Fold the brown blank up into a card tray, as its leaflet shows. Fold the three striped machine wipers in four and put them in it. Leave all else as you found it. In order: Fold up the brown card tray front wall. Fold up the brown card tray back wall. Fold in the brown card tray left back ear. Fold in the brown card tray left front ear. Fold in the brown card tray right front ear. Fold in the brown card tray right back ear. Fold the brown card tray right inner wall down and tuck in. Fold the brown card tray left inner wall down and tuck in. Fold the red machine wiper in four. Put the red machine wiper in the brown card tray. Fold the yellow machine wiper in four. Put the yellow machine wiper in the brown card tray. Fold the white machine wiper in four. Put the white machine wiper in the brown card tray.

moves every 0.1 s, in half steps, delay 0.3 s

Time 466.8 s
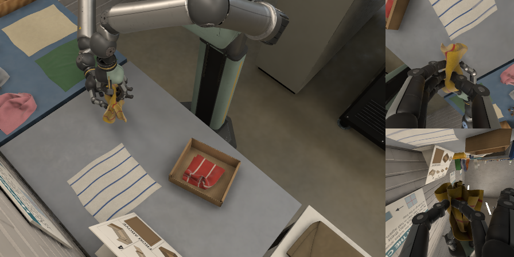C559 R442752421550500413587500550000t500492646i523599632m500509648r477602630e411707550 L453728417500600500401500489000t500508643i523487647m500490648r477487647e524623410

Rt500519490i500495504m500472485r500492506
Ri500494504m500473485r500493506
Ri500494504r500494505
Ri500495504r500493504
Ri500493504
Rr500497502
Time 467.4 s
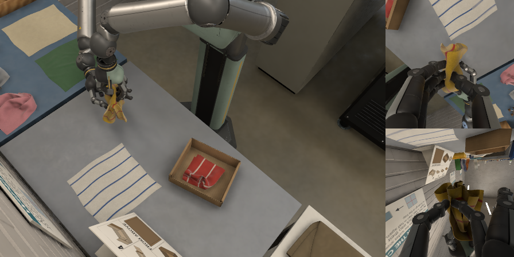C559 R442752421550500413587500550000t500492646i523593637m500508647r477594636e411707550 L453728417500600500401500489000t500508643i523487647m500490648r477487647e524623410

Ri500496502
Ri500495502
Ri500495502
Ri500495502
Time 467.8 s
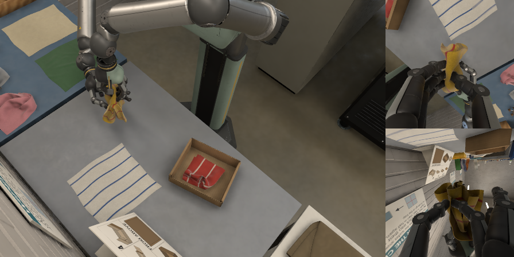C559 R442752421550500413587500550000t500492646i523585642m500508647r477585642e411707550 L453728417500600500401500489000t500508643i523487647m500490648r477487647e524623410

R498498504i500496502
R495498507
R492496509
R490496510
R490496510
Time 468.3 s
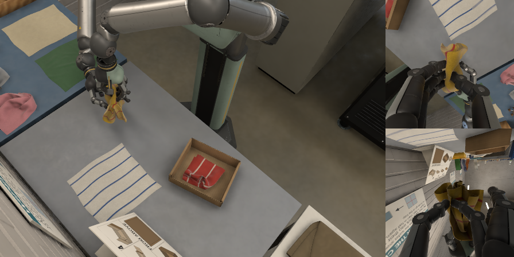C559 R442752421550500413587500550000t500492646i523580644m500508647r477587642e411707550 L453728417500600500401500489000t500508643i523487647m500490648r477487647e524623410

R490496510
R491496512
R491496512
R492496509
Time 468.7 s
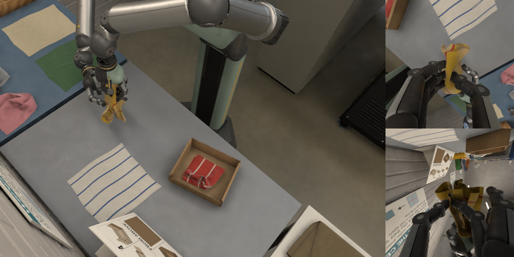C559 R439752423550500413587500550000t500492646i523578645m500508647r477587642e411706551 L453728417500600500401500489000t500508643i523487647m500491648r477487647e524623410

R492498509
R497498505
hold
hold
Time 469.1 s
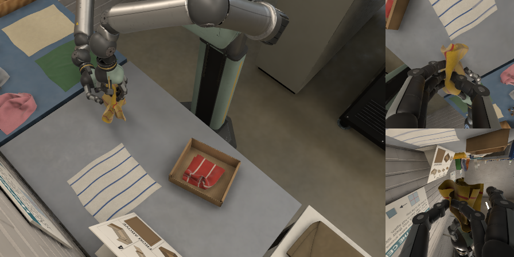C559 R437751426550500413587500550000t500492646i523578645m500508647r477587642e411704553 L453728417500600500401500489000t500508643i523487647m500491648r477487647e524623410

hold
hold
hold
hold
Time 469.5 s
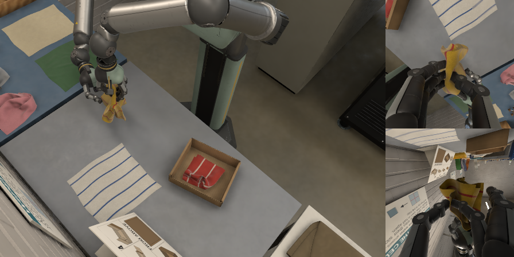C559 R436751426550500413587500550000t500492646i523578645m500508647r477587642e411704553 L452728417500600500401500489000t500508643i523487647m500491648r477487647e524623410

hold
hold
hold
hold
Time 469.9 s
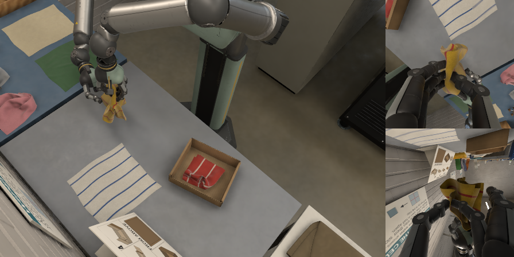C559 R436751426550500413587500550000t500492646i523578645m500508647r477587641e411704553 L453728417500600500401500489000t500508643i523487647m500491648r477487647e524623410

hold
hold
hold
hold
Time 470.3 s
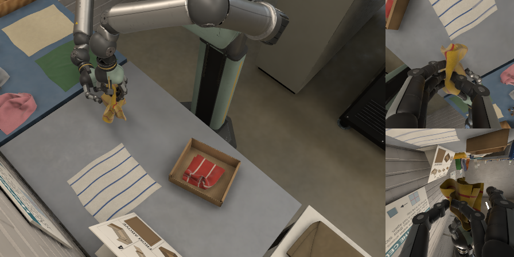C559 R436751426550500413587500550000t500492646i523578645m500508647r477587641e411704553 L453728417500600500401500489000t500508643i523487647m500491648r477487647e524623410

hold
hold
hold
hold
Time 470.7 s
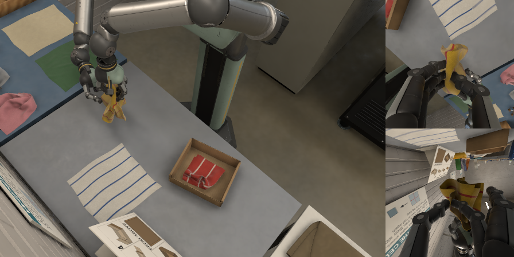C559 R436751426550500413587500550000t500492646i523578645m500508647r477587641e411704553 L453728417500600500401500489000t500508643i523487647m500491648r477487647e524623410

Lt500509502i500499500m500495498r500499500
Lt500514502i500495500m500490497r500496500
Lt500520502i500492500m500485497r500492500
Lt500518501i500489500m500485499r500490500
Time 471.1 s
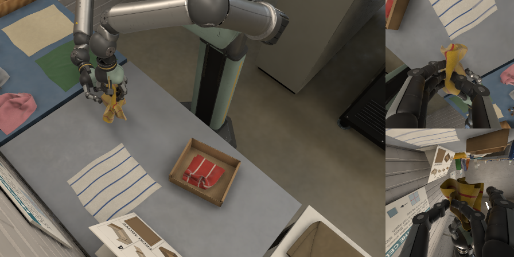C559 R436751426550500413587500550000t500492646i523578645m500508647r477587641e411704553 L453728417500600500401500489000t500508643i523487647m500490648r477487647e524623410

Li500488500m500488501r500488500
Lt500510500i500488500m500490501r500488500
Lt500507500i500490500m500492501r500490500
hold
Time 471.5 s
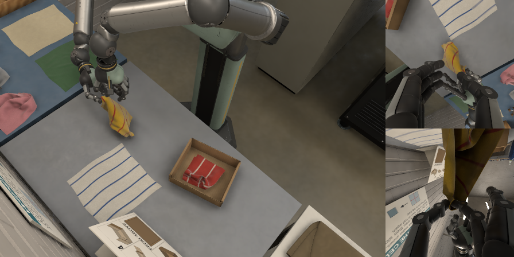C559 R436751426550500413587500550000t500492646i523578645m500508647r477587641e411704553 L453728417500600500401500489028t500524645i523481647m500478645r477480647e524623410

hold
hold
hold
hold
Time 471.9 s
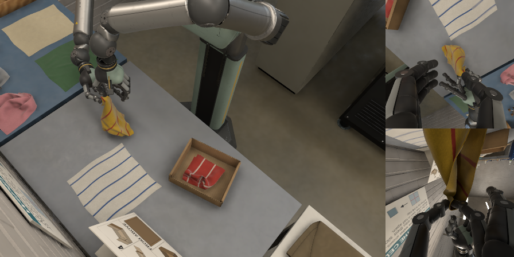C559 R436751426550500413587500550000t500492646i523578645m500508647r477587641e411704553 L453728417500600500401500489048t500534645i523468647m500468647r477468647e524623410

hold
hold
hold
hold
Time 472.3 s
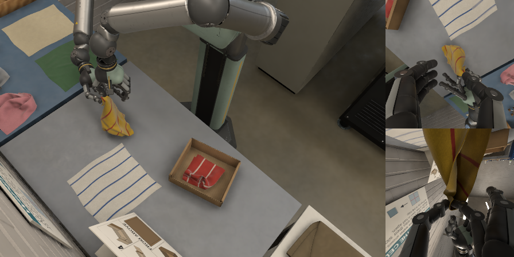C559 R436751426550500413587500550000t500492646i523578645m500508647r477587641e411704553 L453728417500600500401500489050t500534645i523467647m500467647r477467647e524623410

L510498497503498500500
L519496488507496502500
L526494482511492504500
L533494477514490504500
L533496477515490503500
L533496477515488503500
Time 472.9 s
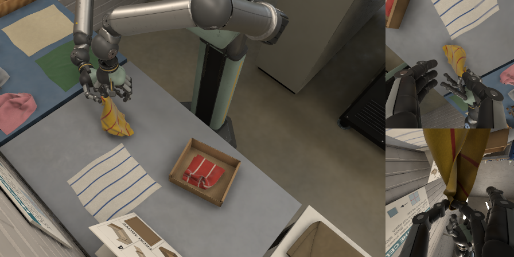C559 R436751426550500413587500550000t500492646i523578645m500508647r477587641e411704553 L455727415499600503401500487050t500534645i523467647m500467647r477467647e526623407

L531496478515486503500
L531498478515486503500
R501494502 L530498479518488504500
R498486507501498502500 L526498482519486505500
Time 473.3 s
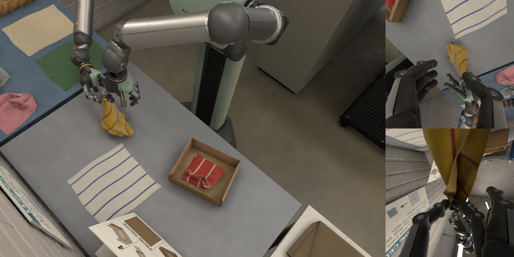C559 R436751426550500413587500550000t500492646i523578645m500508647r477587641e411704553 L461727410496599514402499478050t500534645i523467647m500467647r477467647e536625397

R495480509504496502500 L520500484518486506500
R491476512504496502500 L516500488517486509500
R490472513504496502500 L514502492519486511500
R488468514504496505500 L515502493519486511500
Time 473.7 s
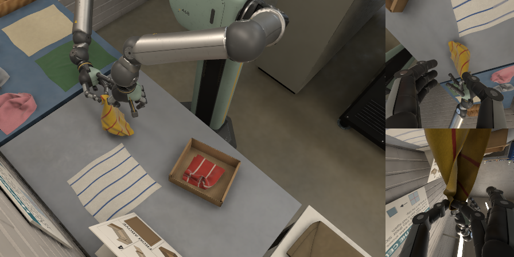C559 R435750427551501414586500551000t500492646i523578645m500508647r477587641e411703554 L466727406490596526405499468050t500534645i523467647m500467647r477467647e546628388

R490464516504494505500 L515504493517486512500
R487462516505494503500 L514508492518484514500
R490460516505494503500 L512510493518484514500
R490456513505494503500 L511510494518486514500
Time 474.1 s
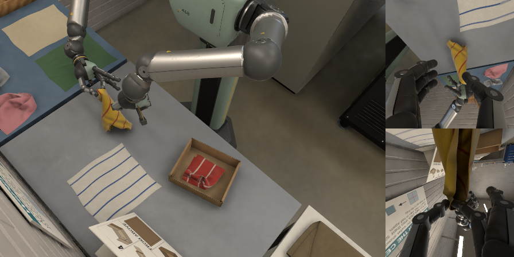C559 R433745429553504415585500553000t500492646i523578645m500508647r477587641e410698557 L468727405481591536409498459050t500534645i523467647m500467647r477467647e556635380

R491456512507494505500 L511512494518486514500e542538479
R496454511507494505500 L512514496518486514500
R499452508507492505500 L511516494517484512500
R501450504507492505500 L509516495517486512500
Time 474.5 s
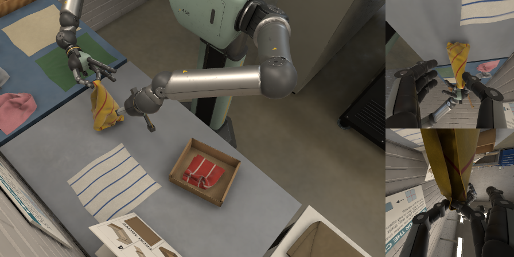C559 R430736433556509418583500556000t500492646i523578645m500508647r477587641e410691561 L470729403468584545414495448050t500534645i523467647m500467647r477467647e568643373

R504448502508492507500 L509518495516486513500
R504450502508490507500 L508520497516486513500
R504448502508490507500 L509520498517486512500
R504450502508490507500 L507518499517488512500
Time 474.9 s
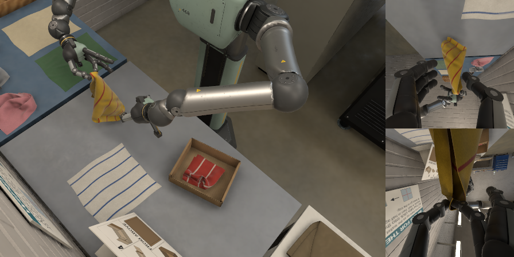C559 R429725434560516422579500561000t500492646i523578645m500508647r477587641e410685563 L471733402454573552422495438050t500534645i523467647m500467647r477467647e577652370

R504450502506490508500 L507520499514488512500
R503450500506492508500 L507520499514488512500
R503452500508492507500 L504520499513488510500
R504454502508492507500 L504520502512490509500
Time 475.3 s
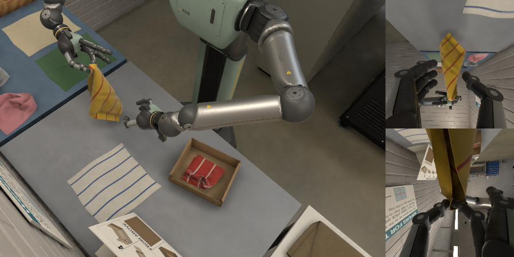C559 R429715435564523427575500566000t500492646i523578645m500508647r477587641e409682563 L472737402443562555429496430050t500534645i523467647m500467647r477467647e585662368

R504456502507492505500 L504518502512490509500
R503460500507492505500 L503516500510490510500
R503462500505494506500e491488479 L503512500508494507500
R503464500505494506500e492484481
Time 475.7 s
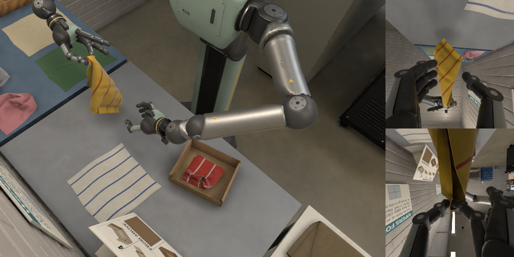C559 R429705435567530432571500570000t500492646i523578645m500508647r477587641e408679561 L472741402435552555435499424050t500534645i523467647m500467647r477467647e591670368

R503470500e494490482 Le497500500
R501472502502496503500
R502482503502496503500
L504502502
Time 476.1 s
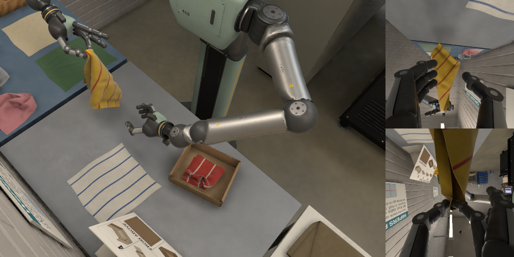C559 R429698435569536437568500574000t500492646i523578645m500508647r477587641e406676557 L472744402431547555438500421050t500534645i523467647m500467647r477467647e593675368

hold
hold
hold
hold
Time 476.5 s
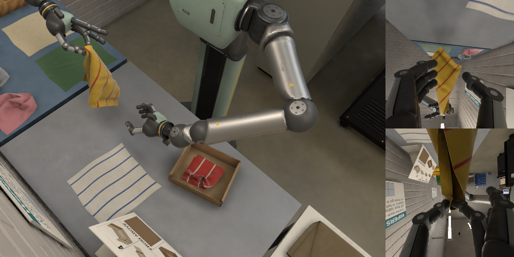C559 R429695435569537438566500575000t500492646i523578645m500508647r477587641e405675555 L472743402431547555438500421050t500534645i523467647m500467647r477467647e593674368

hold
hold
R504500502
hold
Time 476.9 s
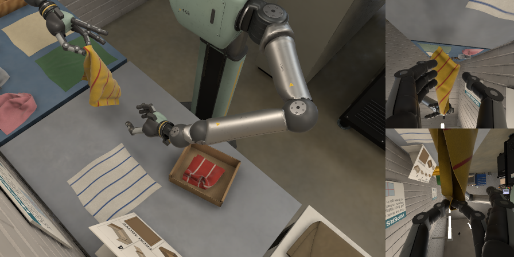C559 R429695435569537438566500575000t500492646i523578645m500508647r477587641e405675555 L472743402431547555438500421050t500534645i523467647m500467647r477467647e593674368

hold
hold
hold
hold
